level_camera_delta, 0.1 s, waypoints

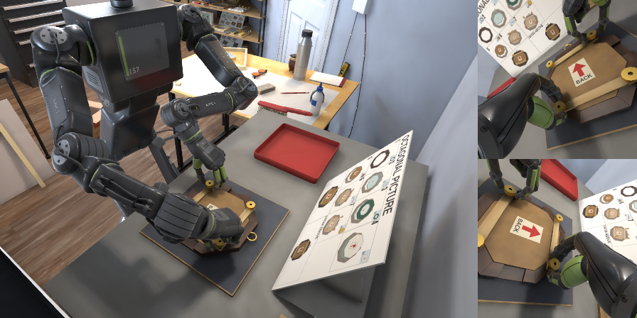R -24 579 388, -1 100 0, 74 0 67, 26, tips 16 25 124, 25 66 125, 6 65 125, -10 43 56, -22 42 51. L -66 577 584, 0 100 -1, -89 1 46, 25, tips 15 -27 124, 24 -67 125, 6 -67 125, -10 -43 56, -22 -42 51. Base. Camera 632, 2 64 77, 100 -4 0

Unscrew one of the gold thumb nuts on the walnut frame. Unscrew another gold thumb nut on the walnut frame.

R499499500499564500501t500501500i499501500m500502500r500498504l500499503 L501498502500569500502t500500500i500499500m500499500r500501502l501501501 B500500500
